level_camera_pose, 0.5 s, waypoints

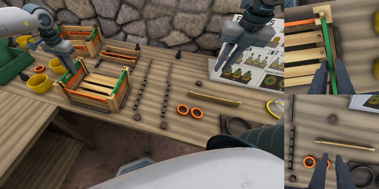R 318 341 373, 0 100 0, 96 0 -28, 18. L -366 453 474, 0 100 0, -96 0 28, 18. Base. Head -18 54. Camera 560, 0 81 58, 100 0 0
R580585343500600500596500472018 L408613368500600500404500528018 B500500500 E500500

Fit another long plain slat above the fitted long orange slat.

R582586343500600501589500455026 L407602366500600500404500528018
